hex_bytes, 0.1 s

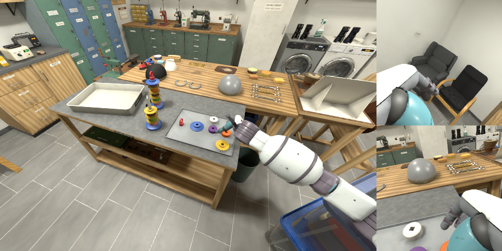R 210 585 585, -45 77 45, 70 -1 71, 58, tips 21 5 153, 22 111 154, 9 55 93. L -508 69 320, -52 52 68, 80 0 60, 119, tips 21 13 152, 30 -130 154, 6 -130 154. Base. Head -2 45. Camera 688, 0 70 71, 100 0 0

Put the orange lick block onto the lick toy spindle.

74987E7B17D781583583B800800800800800800800800800800800800800800800000800800800800800800800800800800800800800800
